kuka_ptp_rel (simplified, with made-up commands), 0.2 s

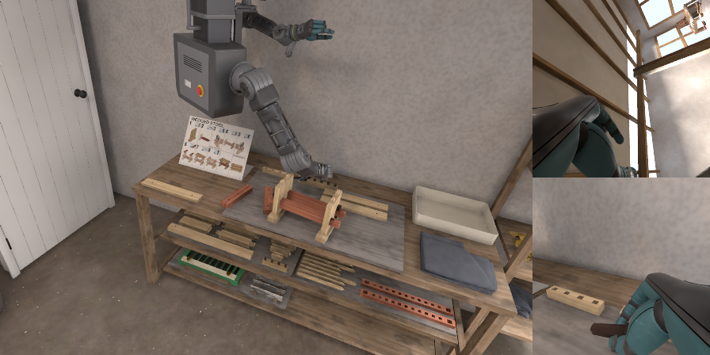R joints 15 34 -39 65 106 -45 -53, 463 -181 878, -23 51 -83, 80 59 14, 4, tips 16 32 124, 16 59 125, 6 44 65, -10 42 58. L joints 120 14 -95 110 -33 -27 84, 391 -264 1631, 69 -72 0, 64 61 -47, 22, tips 16 -21 124, 15 -72 125, 7 -43 74, -10 -40 66. Torso joints 589. Base. Camera -723 -1198 1811, 57 63 -52, 77 -63 9

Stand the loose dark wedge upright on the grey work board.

R: PTP_REL {A1 -0.39, A2 -0.35, A3 0.13, A4 2.13, A5 -1.64, A6 0.59, A7 -6.07}
R: GRIP(0.0)
